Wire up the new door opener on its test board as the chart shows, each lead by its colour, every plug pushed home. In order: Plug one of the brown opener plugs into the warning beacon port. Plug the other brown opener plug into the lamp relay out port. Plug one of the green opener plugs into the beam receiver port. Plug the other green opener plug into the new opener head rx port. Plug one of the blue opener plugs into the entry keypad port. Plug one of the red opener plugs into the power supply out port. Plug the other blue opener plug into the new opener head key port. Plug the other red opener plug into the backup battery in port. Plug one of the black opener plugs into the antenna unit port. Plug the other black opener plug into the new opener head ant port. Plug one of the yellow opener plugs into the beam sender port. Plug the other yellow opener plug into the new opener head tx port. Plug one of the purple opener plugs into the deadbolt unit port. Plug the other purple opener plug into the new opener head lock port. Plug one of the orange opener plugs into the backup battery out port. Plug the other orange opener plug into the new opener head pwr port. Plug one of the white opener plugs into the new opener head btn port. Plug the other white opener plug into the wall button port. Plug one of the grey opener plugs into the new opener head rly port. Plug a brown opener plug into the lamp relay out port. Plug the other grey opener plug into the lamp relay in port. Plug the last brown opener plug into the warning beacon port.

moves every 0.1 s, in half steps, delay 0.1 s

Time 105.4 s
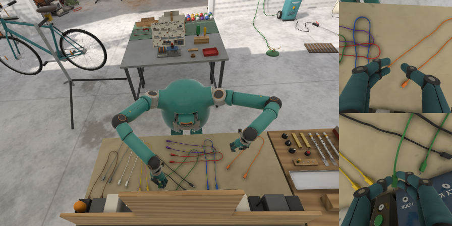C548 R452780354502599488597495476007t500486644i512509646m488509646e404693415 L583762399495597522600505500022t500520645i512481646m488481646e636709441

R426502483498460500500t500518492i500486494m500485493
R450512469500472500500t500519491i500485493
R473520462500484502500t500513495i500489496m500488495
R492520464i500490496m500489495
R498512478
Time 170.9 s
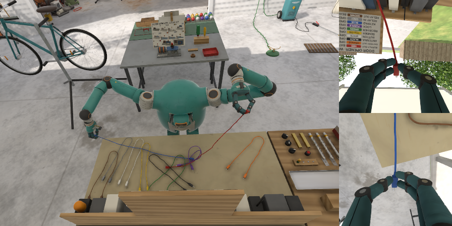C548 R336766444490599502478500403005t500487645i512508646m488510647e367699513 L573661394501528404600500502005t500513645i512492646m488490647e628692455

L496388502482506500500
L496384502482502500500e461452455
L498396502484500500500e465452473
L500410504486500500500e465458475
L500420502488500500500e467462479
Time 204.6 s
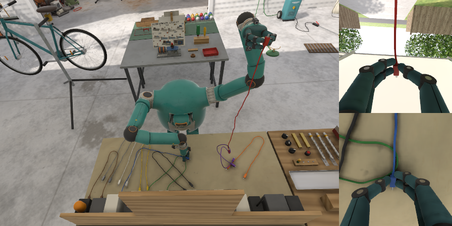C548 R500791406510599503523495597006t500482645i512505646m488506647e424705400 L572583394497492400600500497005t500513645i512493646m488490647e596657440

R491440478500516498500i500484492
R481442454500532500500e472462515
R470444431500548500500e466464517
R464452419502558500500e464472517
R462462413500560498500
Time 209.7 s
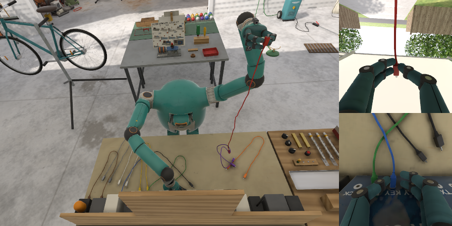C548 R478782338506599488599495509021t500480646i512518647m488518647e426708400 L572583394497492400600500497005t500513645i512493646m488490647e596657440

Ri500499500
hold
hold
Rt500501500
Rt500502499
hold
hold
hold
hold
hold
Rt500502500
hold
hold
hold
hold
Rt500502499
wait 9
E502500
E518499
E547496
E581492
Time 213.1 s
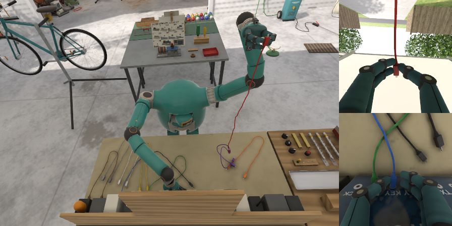C548 R478783338506599488599495509019t500481645i512518647m488518646e425708400 L572583394497492400600500497005t500513645i512493646m488490647e596657440

Rt500503499
hold
hold
hold
hold
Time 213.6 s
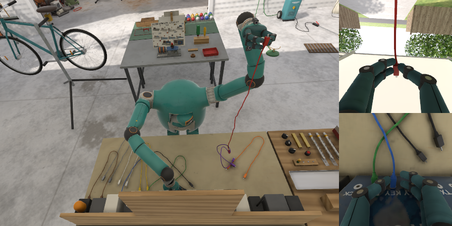C548 R478782338506599488599495509019t500481646i512518647m488518646e425708400 L572583394497492400600500497005t500513645i512493646m488490647e596657440

hold
hold
hold
hold
Rt500502500
hold
hold
hold
hold
hold
Rt500502499
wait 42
Rt500502499
hold
hold
hold
hold
hold
hold
hold
hold
hold
hold
hold
hold
hold
hold
hold
hold
hold
Rt500502500
hold
hold
hold
hold
hold
hold
hold
hold
hold
hold
R501480504 L486482500494502500500
R500462514 L470464502487506502500
R499456538t500503499 L458456503484508502500
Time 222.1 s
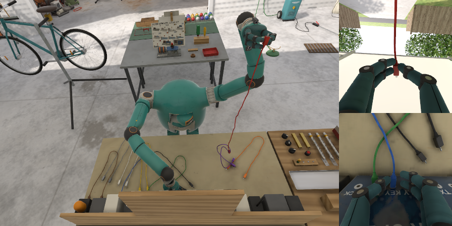C548 R479780339506599488599495510019t500482646i512518647m488518646e424706400 L570580394496489401600500496005t500513645i512493646m488490647e594656440

R494462564503500500500t500500499 L449458501486508500500
R472464577508502500500t500499500e442458525 L441466501489510500500
R449470587516506501500t500497500i500501500e432460532 L435476503490510502500
R432476587520506503500t500498501e425470536 L432486504493510501500
R422478583523506503500m500501500e425480539 L429496501497512500500
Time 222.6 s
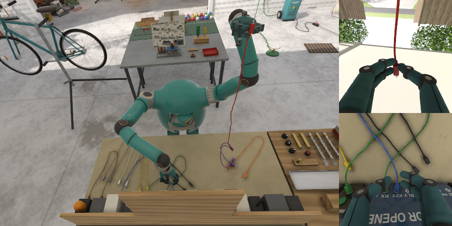C548 R471770358506600495600495506019t500482645i512518647m488518646e407695408 L554570395487478403599500487005t500513645i512493646m488490647e585652438

R419480580524508501500e427484543 L431500499497512500500
R419478577524508501500t500499500 L431498505497512500500
R422482577524508501500 L432502501500510500500
R429482570523506500500 L431500502497510500500
R443486556517504500500 L429500504497512500500
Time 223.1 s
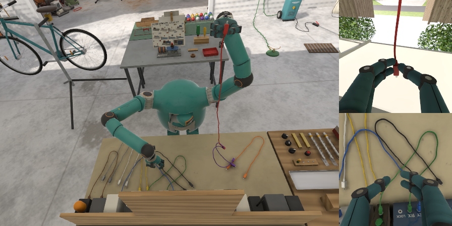C548 R450764381505599514600495499021t500480646i512518647m488518647e388692421 L535570395477476406597500477005t500513645i512493646m488490647e577650435

R459490539514504500500 L431500502500512500500e470492499
R479494519 L432500504500510500500
L434500502499510501500
L438500501497510500500
L449500501499508499500
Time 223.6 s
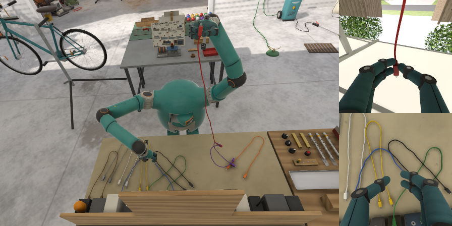C548 R442762388506597522600495496022t500480646i512518647m488519647e384693425 L515570396468475409594500467005t500513645i512493646m488490647e568649434

L472500500500506500500
hold
R501500501 L500500500
hold
hold
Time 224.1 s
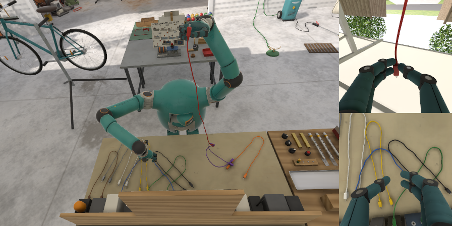C548 R442762388506597522600495496022t500480646i512518647m488519647e384693424 L510570396465474410593500463005t500513645i512493646m488490647e566649433

hold
B500502500
B500506500
B500512500
B500518500
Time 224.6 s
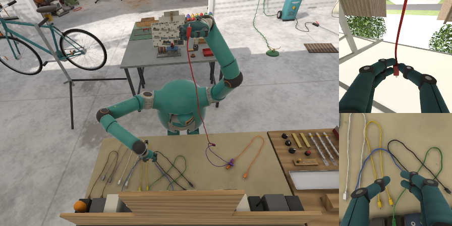C548 R444762388506597522600495496022t500480646i512518647m488519647e387693424 L511570396465474410593500464005t500513645i512493646m488490647e568649433

B500524500
B500529500
B499532500
B499533500
B500533500
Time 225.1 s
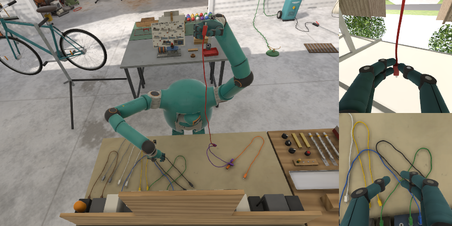C548 R459762388506597522600495496022t500480646i512518647m488519647e402693424 L526570395465474410593500464005t500513645i512493646m488490647e584649433

B500533500
B500531500
B500529500
B500524500
B499519500
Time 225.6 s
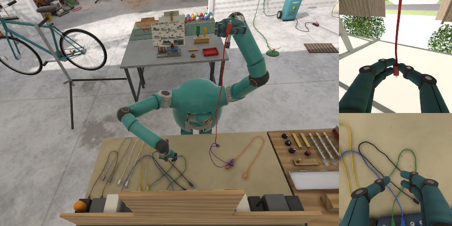C548 R477762387506597522600495496022t500480646i512518647m488519647e419692424 L544570395465474410593500464005t500513645i512493646m488490647e601649433

B499513500
B500507500
hold
hold
hold
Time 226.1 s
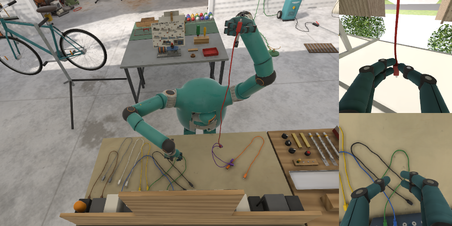C548 R481762387506597522600495496022t500480646i512518647m488519647e423693424 L549570395465474410593500463005t500513645i512493646m488490647e604649433

hold
hold
hold
hold
hold
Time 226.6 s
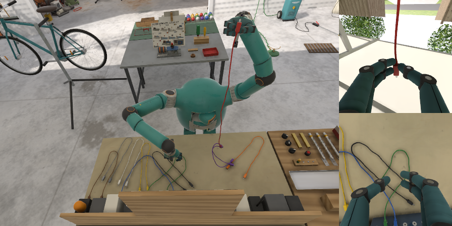C548 R481762387506597522600495496022t500480646i512518647m488519647e423693424 L549570395465474410593500463005t500513645i512493646m488490647e604649433

hold
E498501
E482502
E453505
E419508
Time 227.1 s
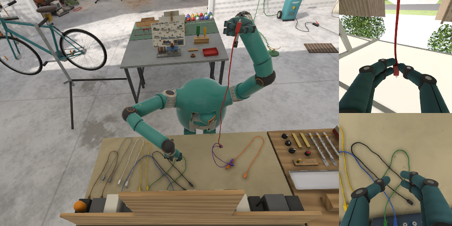C548 R481762387506597522600495496022t500480646i512518647m488519647e423693424 L549570395465474410593500463005t500513645i512493646m488490647e604649433

E391511
E377512
E380512
E400510
E434507
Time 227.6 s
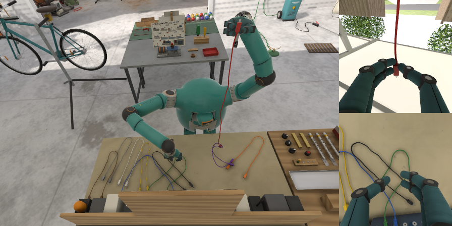C548 R481762387506597522600495496022t500480646i512518647m488519647e423693424 L548570395465474410593500464005t500513645i512493646m488490647e604649433

hold
hold
hold
hold
hold
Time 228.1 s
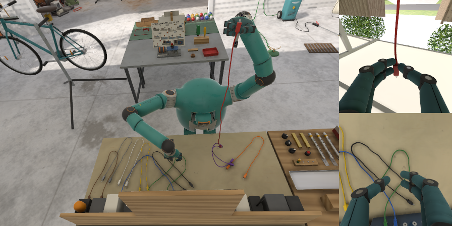C548 R481762387506597522600495496022t500480646i512518647m488519647e423693424 L548570395465474410593500464005t500513645i512493646m488490647e604649433

hold
hold
hold
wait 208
L500480498494500502500
L502458498488500504500
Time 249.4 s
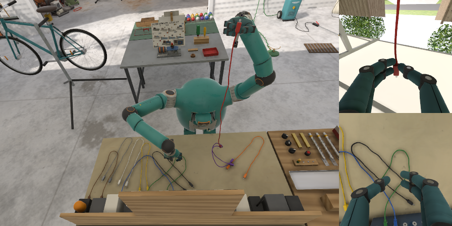C548 R481762387506597522600495496022t500480646i512518647m488519647e423693424 L549570395465474410593500463005t500513645i512493646m488490647e604648433

L502448498486500506500
L502446498484500506500
L500444498484500506500
L502442496484500506500
L502442496484500506500
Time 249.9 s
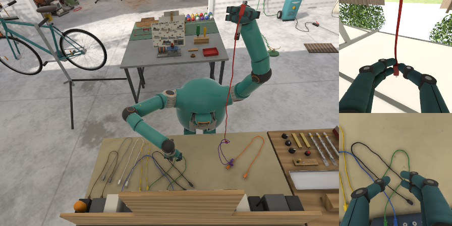C548 R481762387506597522600495496022t500480646i512518647m488519647e423693424 L549554394467460415593500463005t500513645i512493646m488490647e598645438

L502446496484500506500
L502448498484500506500
L502454498486500504500
L500474500492500502500
hold
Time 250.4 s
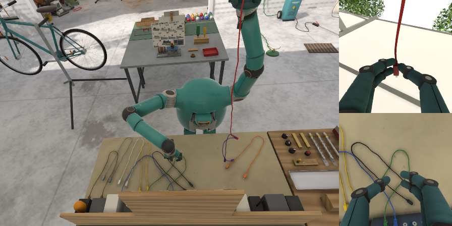C548 R481762387506597522600495496022t500480646i512518647m488519647e423692424 L550540394468448421593499463005t500513645i512493646m488490647e591642444

hold
hold
hold
hold
hold
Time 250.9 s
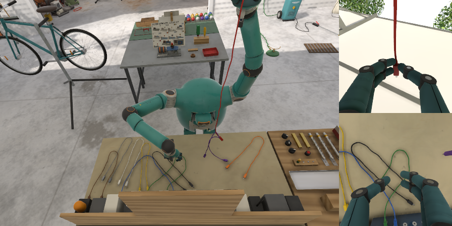C548 R481762387506597522600495496022t500480646i512518647m488519647e423693424 L550540394469447421593500463005t500513645i512493646m488490647e591642444

hold
hold
hold
hold
hold
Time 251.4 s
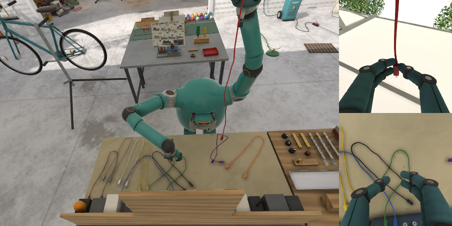C548 R481762387506597522600495496022t500480646i512518647m488519647e423693424 L550540394469447421593500463005t500513645i512493646m488490647e591642444

hold
hold
hold
hold
hold
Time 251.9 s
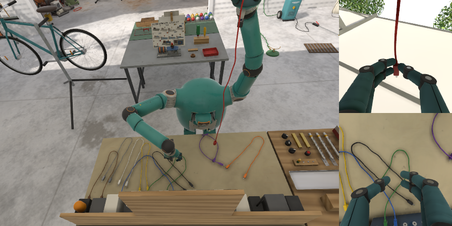C548 R481762387506597522600495496022t500480646i512518647m488519647e423693424 L550540394469447421593500463005t500513645i512493646m488490647e591642444

hold
hold
hold
hold
hold
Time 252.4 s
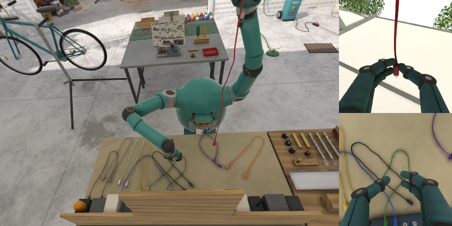C548 R481762387506597522600495496022t500480646i512518647m488519647e423693424 L550540394469447421593500463005t500513645i512493646m488490647e591642444

hold
hold
hold
hold
hold
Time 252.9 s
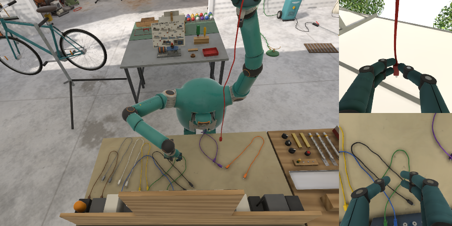C548 R481762387506597522600495496022t500480646i512518647m488519647e423693424 L550540394469447421593500463005t500513645i512493646m488490647e591642444

hold
hold
hold
hold
hold
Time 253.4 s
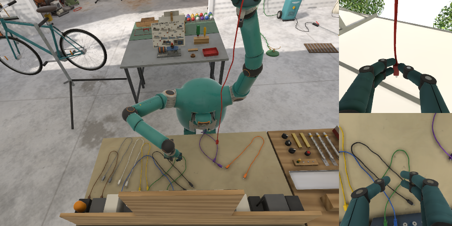C548 R481762387506597522600495496022t500480646i512518647m488519647e423693424 L550540394469447421593500463005t500513645i512493646m488490647e591642444

hold
hold
hold
hold
hold
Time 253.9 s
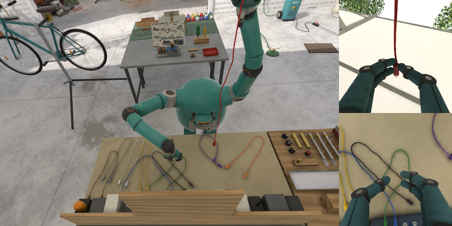C548 R481762387506597522600495496022t500480646i512518647m488519647e423693424 L550540394469447421593500463005t500513645i512493646m488490647e591642444

hold
hold
hold
hold
hold
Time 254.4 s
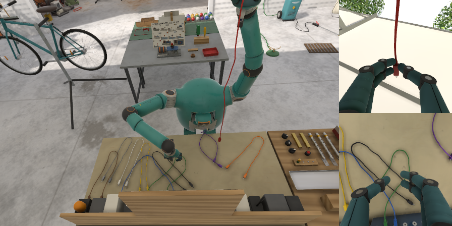C548 R481762387506597522600495496022t500480646i512518647m488519647e423693424 L550540394469447421593500463005t500513645i512493646m488490647e591642444

hold
hold
hold
hold
hold
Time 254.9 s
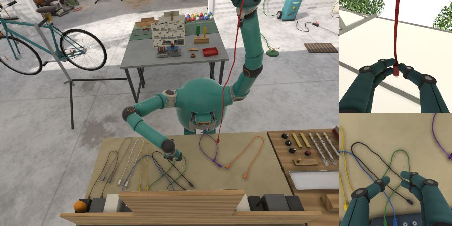C548 R481762387506597522600495496022t500480646i512518647m488519647e423693424 L550540394469447421593500463005t500513645i512493646m488490647e591642444

hold
hold
hold
hold
hold
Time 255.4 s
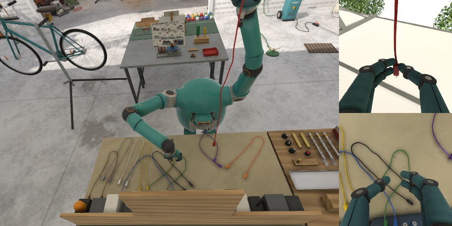C548 R481762387506597522600495496022t500480646i512518647m488519647e423693424 L550540394469447421593500463005t500513645i512493646m488490647e591642444

hold
L500518488506500498500
L497538474512500496500
L497552462516500494500
L497560456518500494500
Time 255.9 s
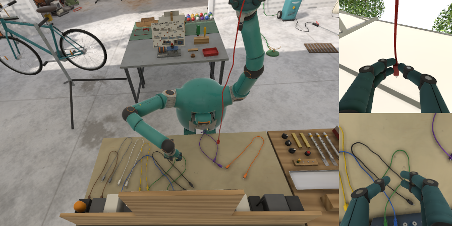C548 R481762387506597522600495496022t500480646i512518647m488519647e423693424 L549546390468453418593500463005t500513645i512493646m488490647e594644439

L495564458520500494500
L493562460520500492500
L493556462518500492500
L493554464516500494500
L493554464516500494500
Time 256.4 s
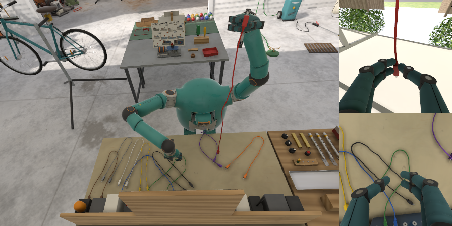C548 R481762387506597522600495496022t500480646i512518647m488519647e423692424 L547563379465470411593500463005t500513645i512493646m488490647e598649431

L493554464516500494500
L493552466516500494500e510512486
L493552466518500494500
L493552466518500494500
L491552466516500494500
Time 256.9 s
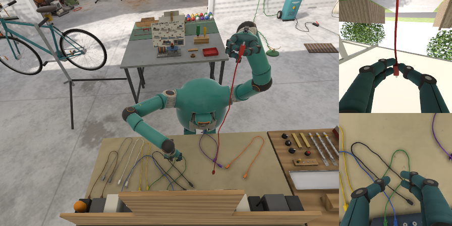C548 R481762387506597522600495496022t500480646i512518647m488519647e423693424 L546579369464486408593500464005t500513645i512493646m488490647e599653426

L491548468514500494500
L495540474512500496500
L498522486
hold
hold
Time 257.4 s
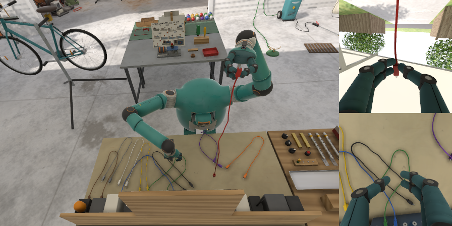C548 R481762387506597522600495496022t500480646i512518647m488519647e423693424 L544589362464496407593500464005t500513645i512493646m488490647e600656423

hold
hold
hold
hold
hold
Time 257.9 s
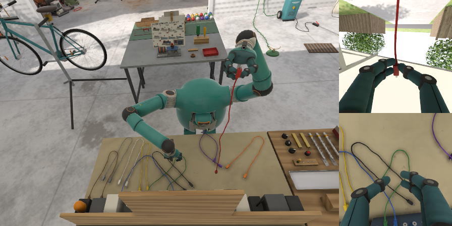C548 R481762387506597522600495496022t500480646i512518647m488519647e423693424 L544589362464496407593500464005t500513645i512493646m488490647e600656423

hold
hold
hold
hold
hold
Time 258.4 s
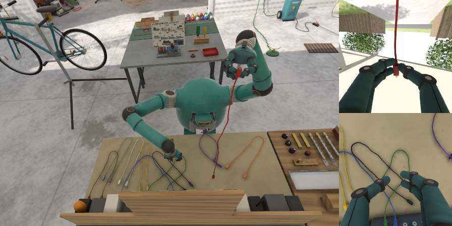C548 R481762387506597522600495496022t500480646i512518647m488519647e423693424 L544589362464496407593500464005t500513645i512493646m488490647e600656423

hold
hold
hold
hold
hold
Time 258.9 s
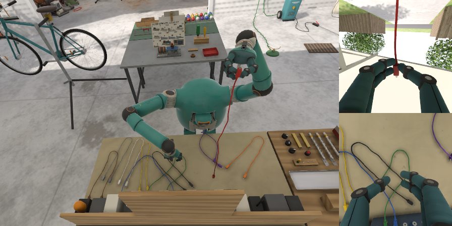C548 R481762387506597522600495496022t500480646i512518647m488519647e423693424 L544589362464496407593500464005t500513645i512493646m488490647e600656423

hold
hold
hold
hold
hold
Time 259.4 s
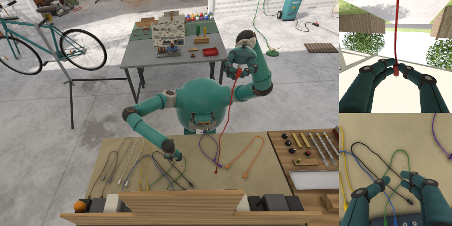C548 R481762387506597522600495496022t500480646i512518647m488519647e423693424 L544589362464496407593500464005t500513645i512493646m488490647e600656423

hold
hold
hold
hold
hold
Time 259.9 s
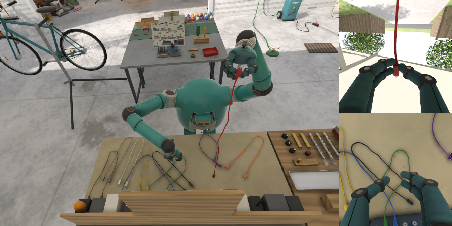C548 R481762387506597522600495496022t500480646i512518647m488519647e423693424 L544589362464496407593500464005t500513645i512493646m488490647e600656423

hold
hold
hold
hold
hold
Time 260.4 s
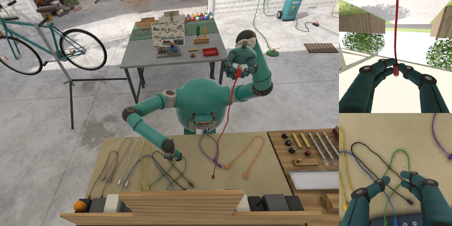C548 R481762387506597522600495496022t500480646i512518647m488519647e423693424 L544589362464496407593500464005t500513645i512493646m488490647e600656423

hold
hold
hold
hold
hold
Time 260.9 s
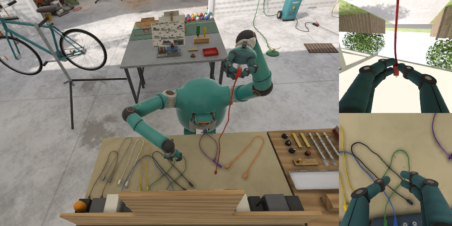C548 R481762387506597522600495496022t500480646i512518647m488519647e423693424 L544589362464496407593500464005t500513645i512493646m488490647e600656423

hold
hold
hold
hold
hold
